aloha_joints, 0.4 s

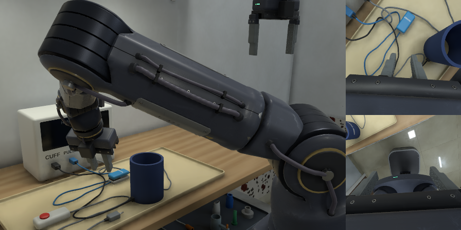R joints -44 22 -2 79 -14 93 43, 377 -13 397, 0 0 -100, 0 -100 0, 110. L joints 64 46 54 89 -43 46 -43, 528 395 98, 34 -27 -90, -63 -77 -1, 31. Torso joints 527. Base. Camera -247 575 447, 86 -43 -26, -44 -90 1
[1.124, 0.802, 0.944, 1.549, -0.753, 0.803, -0.752, 0.28, -0.775, 0.376, -0.037, 1.377, -0.242, 1.629, 0.754, 1.00, 0.527, 0.000, 0.000, 0.000]

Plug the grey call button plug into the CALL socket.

[1.367, 0.854, 1.113, 1.611, -0.710, 1.049, -1.346, 0.28, -0.775, 0.376, -0.037, 1.376, -0.242, 1.629, 0.753, 1.00, 0.527, 0.000, 0.000, 0.000]
